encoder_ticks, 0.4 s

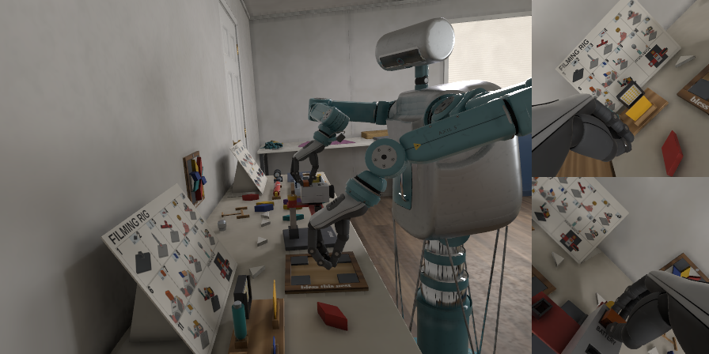R joints 106 19 -97 122 56 -88 101, 438 -11 207, 3 1 -100, 100 8 3, 11, tips 14 33 124, 22 59 125, 5 59 124. L joints 54 105 -63 118 75 -36 26, 405 482 154, 0 0 -100, -100 -1 0, 0, tips 14 -44 124, 24 -51 125, 6 -53 125. Torso joints 292. Base. Camera 454 1118 454, 10 -98 -19, -99 -8 -8
3258,2268,950,3437,2690,1043,3195,11,14,33,124,22,59,125,5,59,124,2658,3243,1334,3392,2906,1637,2344,0,14,-44,124,24,-51,125,6,-53,125,292,0,0,2048

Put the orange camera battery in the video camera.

3259,2270,952,3441,2697,1037,3193,0,18,64,111,20,44,119,5,45,118,2659,3244,1335,3394,2906,1635,2344,0,15,-47,123,24,-48,125,6,-51,125,292,0,0,2048
